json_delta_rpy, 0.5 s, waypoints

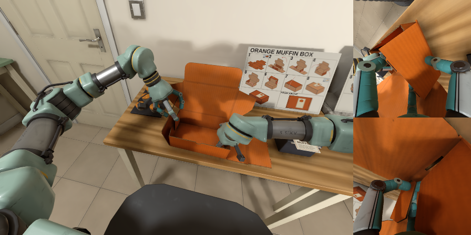R 542 -90 13, 54 0 -84, 1 100 1, 1, tips 0 -11 132, 7 5 132, -5 4 131. L 521 135 126, -1 -49 -87, 3 87 -49, 64, tips 0 38 142, 35 -20 143, -35 -20 143. Base. Head 14 44. Camera 103 21 522, 70 17 -70, 24 -97 0

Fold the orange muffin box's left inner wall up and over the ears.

{"right": {"position": {"x": 1.3, "y": -1.6, "z": -11.3}, "rotation": {"roll": -0.3, "pitch": -1.5, "yaw": 0.0}, "grip": 0.00, "thumb": {"thumb_x": 0.0, "thumb_y": 5.4, "thumb_z": -2.3}, "index": {"index_x": -6.0, "index_y": -4.9, "index_z": -4.6}, "middle": {"middle_x": 6.1, "middle_y": -4.7, "middle_z": -4.6}}, "left": {"position": {"x": -1.5, "y": -62.5, "z": -14.1}, "rotation": {"roll": 7.9, "pitch": -0.3, "yaw": 0.0}, "thumb": {"thumb_x": 0.0, "thumb_y": -0.2, "thumb_z": 0.4}, "index": {"index_x": 0.2, "index_y": -0.1, "index_z": 0.5}, "middle": {"middle_x": -0.1, "middle_y": -0.2, "middle_z": -0.1}}}
